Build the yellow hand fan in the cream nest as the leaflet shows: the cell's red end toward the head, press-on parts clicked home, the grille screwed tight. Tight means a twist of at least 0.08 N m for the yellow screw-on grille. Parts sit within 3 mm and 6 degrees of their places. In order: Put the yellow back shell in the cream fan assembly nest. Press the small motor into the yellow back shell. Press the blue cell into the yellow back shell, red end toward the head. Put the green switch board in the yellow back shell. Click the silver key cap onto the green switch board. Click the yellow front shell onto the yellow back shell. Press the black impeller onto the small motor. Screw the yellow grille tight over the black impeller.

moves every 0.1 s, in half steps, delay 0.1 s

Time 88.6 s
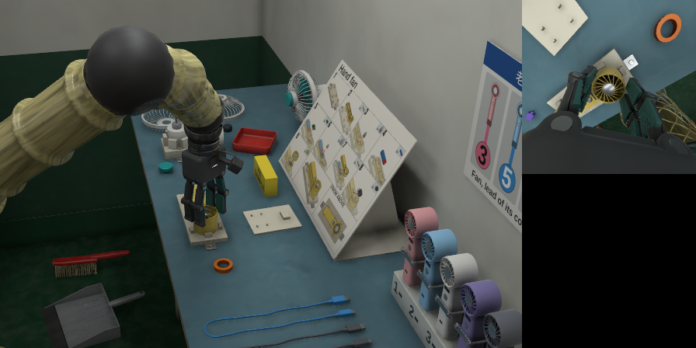C530 R475712578500600500431500427052e460591478

R502500500500518500500
hold
hold
R500500500500500498512
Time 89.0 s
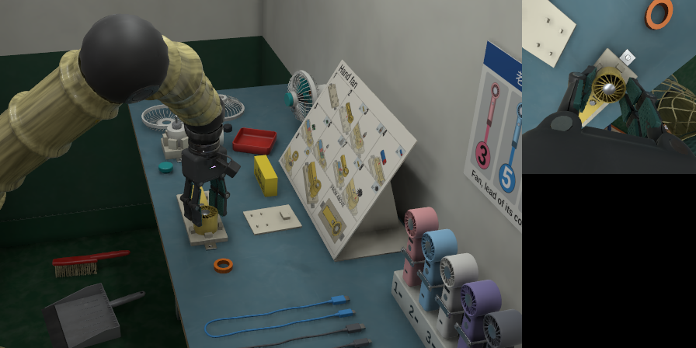C530 R475712578499600500422500438051e458588480

hold
hold
hold
R500496500
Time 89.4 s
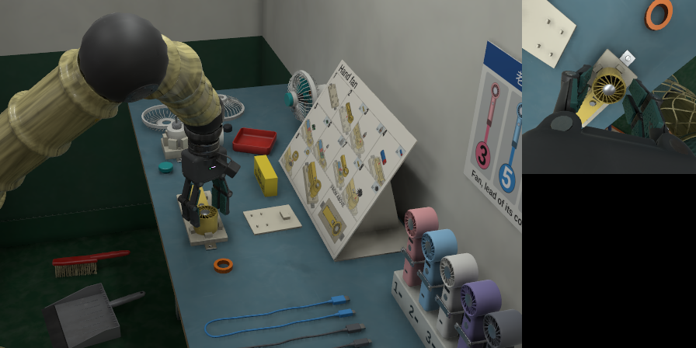C530 R475712578500600500422500438063e457587480

R500484500
R498468500e492498483
R498450502
R500438500
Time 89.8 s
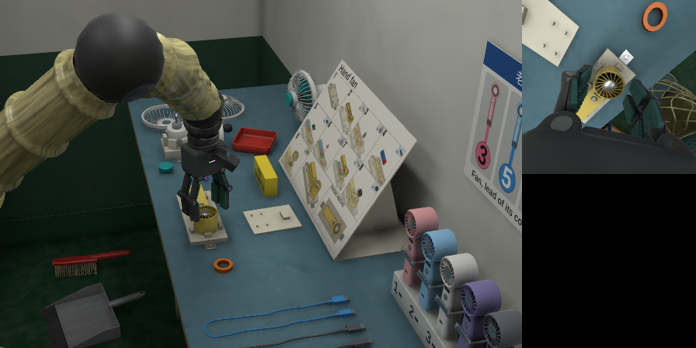C530 R475707578500600500422500438063e456587479

R500438502e480488477
R498446502
R500464500
R500478500
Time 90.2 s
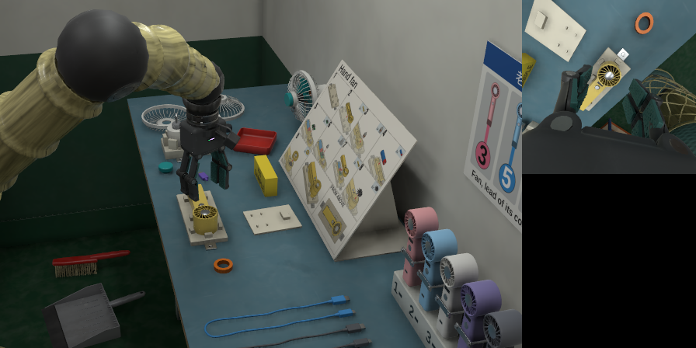C530 R475695578500600500422500438063e452584474

hold
hold
R500500500
hold
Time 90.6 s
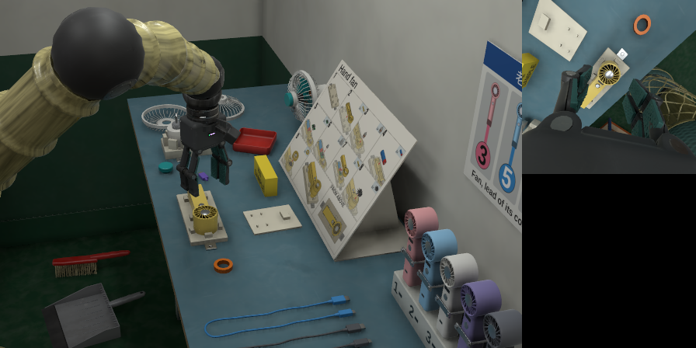C530 R475693578500600500422500438063e451583473

hold
hold
hold
hold
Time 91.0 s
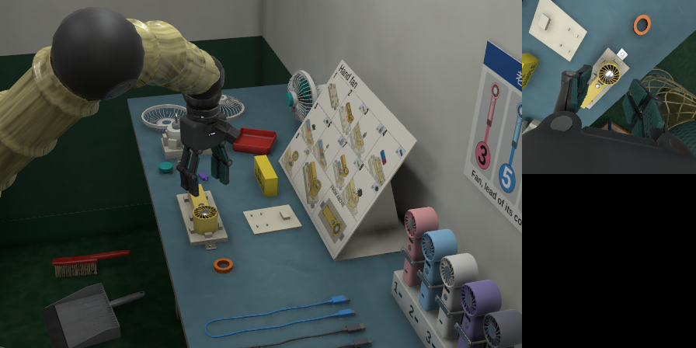C530 R475693578500600500422500438063e451583473

hold
hold
hold
hold
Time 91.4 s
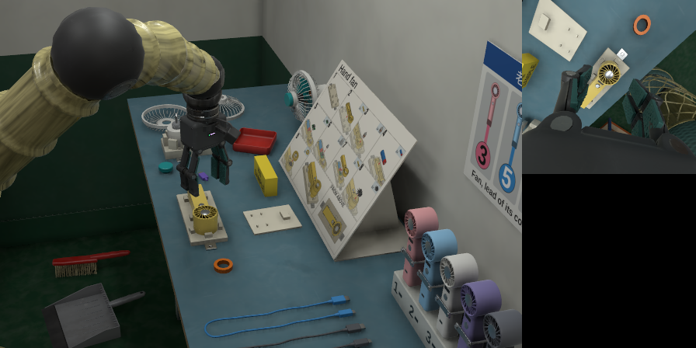C530 R475693578500600500422500438063e451583473

done
